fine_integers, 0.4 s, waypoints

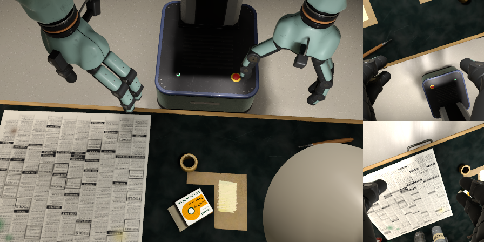R 685 -247 212, 6 12 -99, 38 92 13, 125, tips 0 -76 176, 15 72 178, -15 72 178. L 628 122 168, 16 -9 -98, -24 -97 4, 126, tips 0 76 177, 15 -72 178, -15 -72 178. Camera 1004 -66 816, -39 -3 -92, -6 100 0
68529,-24695,21165,6057,30357,2016,12517,0,-7559,17646,1517,7207,17802,-1517,7207,17802,62768,12174,16799,30424,-3722,2564,12561,0,7564,17707,1517,-7248,17840,-1517,-7248,17840

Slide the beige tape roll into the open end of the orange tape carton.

70270,-19551,18591,12717,27415,4452,9861,0,-6415,17669,1517,5514,17813,-1517,5515,17813,68647,9445,14743,28257,-7785,5656,9912,0,6487,17715,1517,-5517,17838,-1517,-5517,17838
